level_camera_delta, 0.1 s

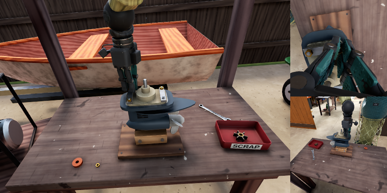R -78 293 503, 0 100 0, 41 0 91, 8. Base. Camera 553, -4 56 83, 100 7 0

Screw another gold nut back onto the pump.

R500502501500555500492 B500500500
